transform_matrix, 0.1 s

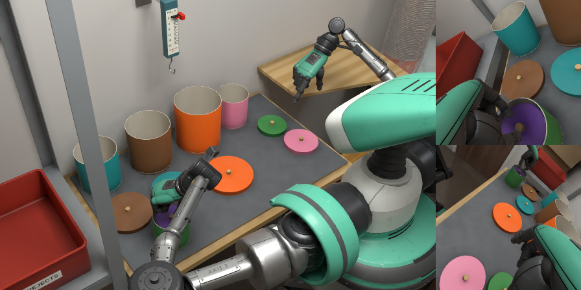R 478 -281 212, -1 -1 -100, -4 100 -1, 70, tips 15 -11 123, 15 105 124, 6 43 74, -10 40 66, -21 39 59. L 398 294 132, 0 -1 -100, -85 -53 1, 11, tips 15 -28 124, 15 -65 126, 7 -44 75, -10 -40 66, -22 -39 59. Base. Camera -295 696 1111, 57 -46 -68, -61 -79 3
right matrix: -0.999 -0.038 -0.008 0.478 -0.038 0.999 -0.006 -0.281 0.008 -0.006 -1.000 0.212; gripper: 0.070; thumb: 0.015 -0.011 0.123; index: 0.015 0.105 0.124; middle: 0.006 0.043 0.074; ring: -0.010 0.040 0.066; little: -0.021 0.039 0.059
left matrix: 0.527 -0.850 -0.001 0.398 -0.850 -0.527 -0.009 0.294 0.007 0.005 -1.000 0.132; gripper: 0.011; thumb: 0.015 -0.028 0.124; index: 0.015 -0.065 0.126; middle: 0.007 -0.044 0.075; ring: -0.010 -0.040 0.066; little: -0.022 -0.039 0.059
base: 0.000 0.000 0.000

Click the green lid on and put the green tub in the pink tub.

right matrix: -1.000 -0.030 -0.008 0.479 -0.030 1.000 -0.006 -0.280 0.008 -0.006 -1.000 0.212; gripper: 0.068; thumb: 0.015 -0.008 0.124; index: 0.015 0.102 0.125
left middle: 0.006 -0.044 0.075; ring: -0.010 -0.040 0.065; little: -0.021 -0.039 0.059
